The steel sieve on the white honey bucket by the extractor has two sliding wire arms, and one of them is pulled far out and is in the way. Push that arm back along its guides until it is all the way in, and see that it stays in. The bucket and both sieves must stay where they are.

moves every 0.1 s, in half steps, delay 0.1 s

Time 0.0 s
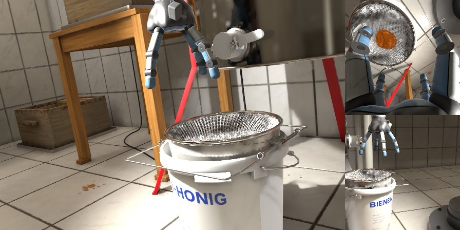C511 R498512414500600500424500565150t500414647i586500647m500586647r414500647e468364397

hold
R494504493502508500500
R486510481506522501500
R472520463513540501500
R462530447518558500500
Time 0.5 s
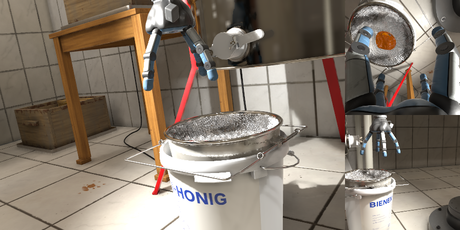C511 R497513413500600502428499569150t500414647i586500647m500586647r414500647e469364396

R453540432523572501500
R449546425525582501500
R450552421527588502500
R450556421527590502500
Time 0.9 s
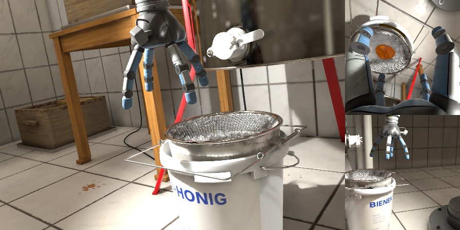C511 R489520402503599515464487593150t500414647i586500647m500586647r414500647e476368377

R455560422529590502500
R457564423529590500500
R463566424529590500500
R468570427529590500500e420620296
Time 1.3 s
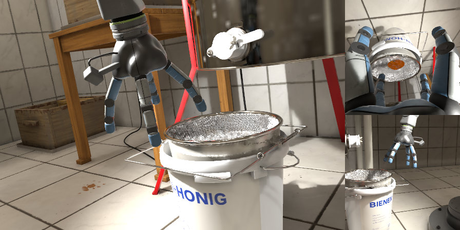C511 R482530390512596526511473596150t500414647i586500647m500586647r414500647e476382347

R475570432527586500500e398622317
R481568439525580501500e384616347
R489558449520566500500e389598389
R494548460516552501500
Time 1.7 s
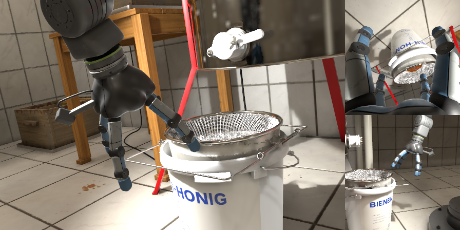C511 R480540380524592531550461577150t500414647i586500647m500586647r414500647e460400321

R497534474510534500500
R497518486506520501500
R498508492
hold
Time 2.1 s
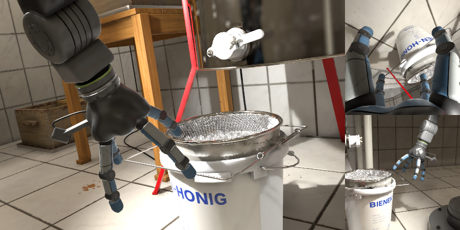C511 R479544377528591531561458567150t500414647i586500647m500586647r414500647e453406316

hold
hold
Ri510500495m500510495r490500495
Ri514500493m500517491r486500493
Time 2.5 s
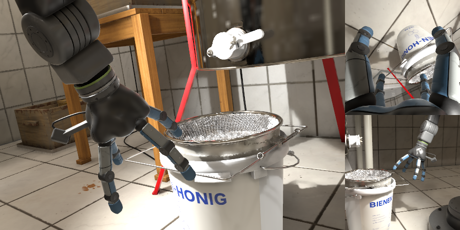C511 R479544376529591531562458566150t500414647i588500646m500588646r412500646e452406316

Rm500518490
Rm500517489
Rm500514489
Rm500511491
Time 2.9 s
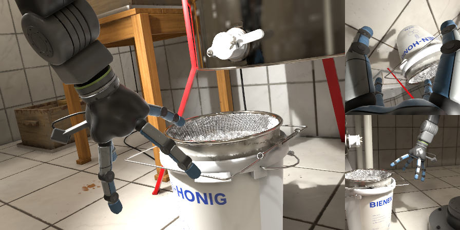C511 R479544376529591531562458567150t500414647i599500640m500609633r401500640e452406316

hold
hold
hold
R500512502e514502519
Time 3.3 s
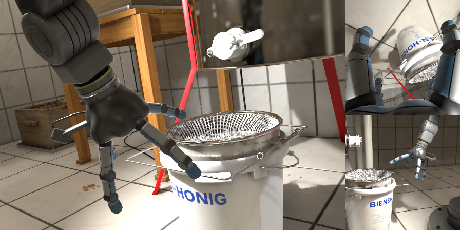C511 R479544376529591531562458567150t500414647i599500640m500615628r401500640e452406316

R503522505e528502543
R508530510e541502567
R515532515e546502582
R520528518e542500583
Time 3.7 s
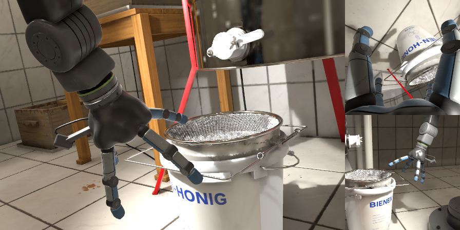C511 R480547377529591531562458567150t500414647i599500640m500615628r401500640e455407320

R525520523e535500577
R526512527e525500562
R529504531
R529502533
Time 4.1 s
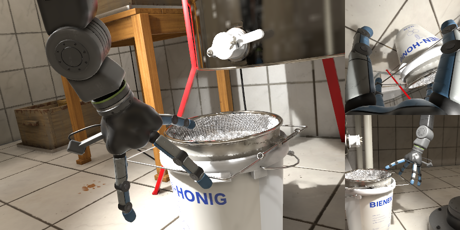C511 R484551381528591531562458567150t500414647i599500640m500615628r401500640e461407334

R534500534
R535500538
R536498537r500502500
R536498537i499502500e512498547
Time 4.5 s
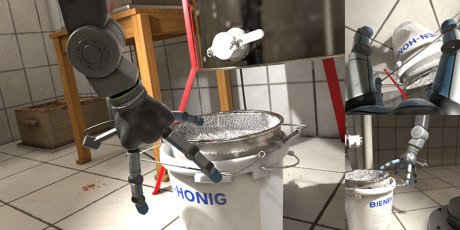C511 R489551387528591531562458567150t500414647i600499640m500615628r401499640e463407340

R534498534i499503500r501503499e512498547
R529500529i499504500r501503499
R523500524r500503499
hold
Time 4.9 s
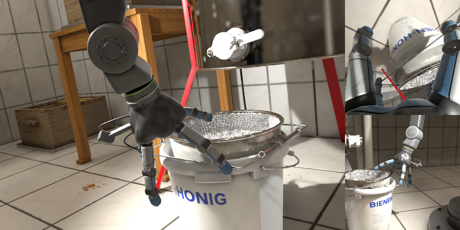C511 R493551391528591531562458567150t500414647i599501640m500615628r402501639e464407345

hold
R503498503
hold
hold
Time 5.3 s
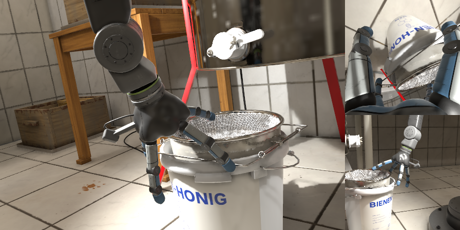C511 R495551392528591531562458567150t500414647i599502640m500615628r401502639e464407347

hold
hold
R502500502
R503500503
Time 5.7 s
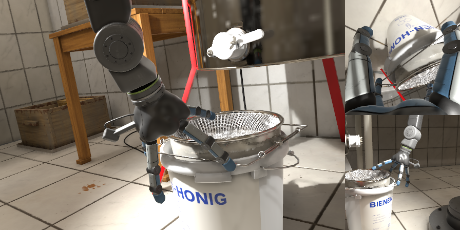C511 R495551392528591531562458567150t500414647i599502640m500615628r401502639e464407347

R505500505
R505500505
R505500505
R505500505
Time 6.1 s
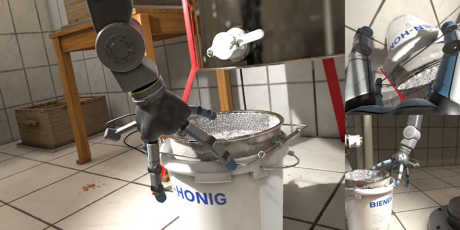C511 R495551393528591531562458567150t500414647i599502640m500615628r401502639e464407348

R505500505
R505500505
R505500505e502498512
R505500505
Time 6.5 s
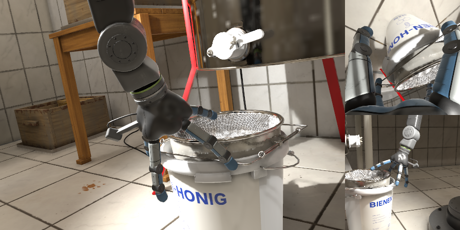C511 R496551394528591531562458567150t500414647i599501640m500615628r401501639e465407349

R500500500i501498500r502498503
Ri501497500r506498505
Ri500497501
R498500498i500499501
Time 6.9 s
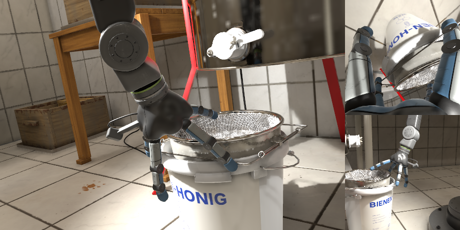C511 R496551394529591531562458566150t500414647i600498639m500615628r405499642e465407350

Ri499501501r499501500
Ri499502500r496501497
R497500497i486502507m500471519r508501504
R490498490i487501506r510501504
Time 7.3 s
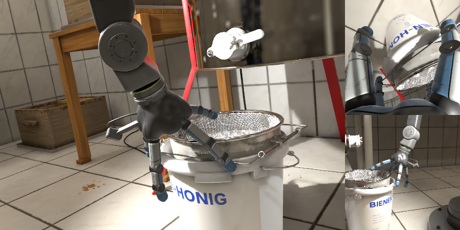C511 R496551394529591531562458566150t500414647i598499641m500615629r404499642e465407349

R481494479
R468480466
R460460457
R455434450
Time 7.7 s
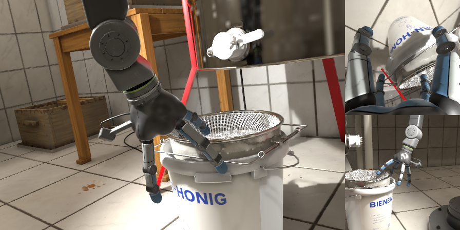C511 R492548390529591531562458567150t500414647i587500646m500587647r414500646e466403346

R453410451
R455394452e536396449
R461390459e531394453
R469400470
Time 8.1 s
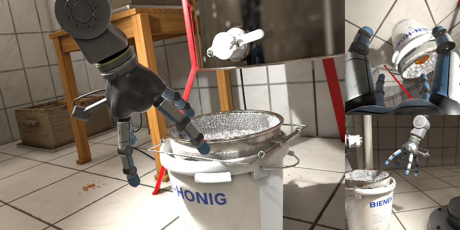C511 R485533382529591531561458566150t500414647i586500646m500587647r414500646e472388338

R479422478
R487450488
hold
hold
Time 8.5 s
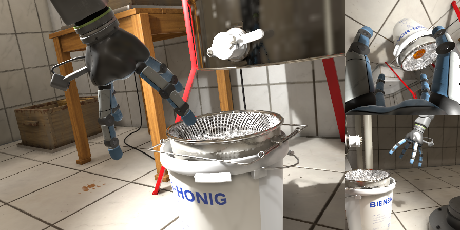C511 R482524380529591531562458567150t500414647i586500646m500587647r414500646e474380335

hold
hold
hold
hold
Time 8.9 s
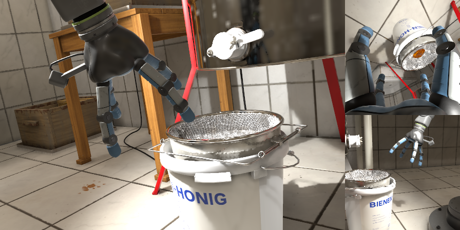C511 R482523379528591531562458567150t500414647i586500646m500587647r414500646e474379335

hold
hold
hold
hold
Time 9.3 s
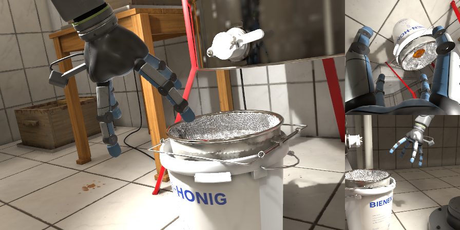C511 R482523380528591531562458567150t500414647i586500646m500587647r414500646e474379335

hold
hold
hold
hold
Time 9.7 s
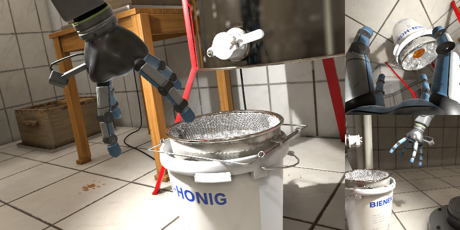C511 R482523380528591531562458567150t500414647i586500646m500587647r414500646e474379335

hold
hold
hold
hold
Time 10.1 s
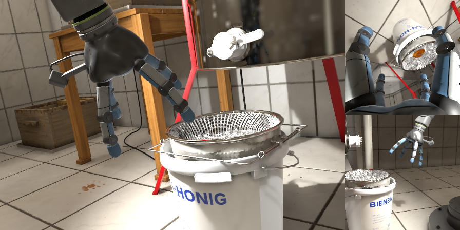C511 R482523380528591531562458567150t500414647i586500646m500587647r414500646e474379335

done
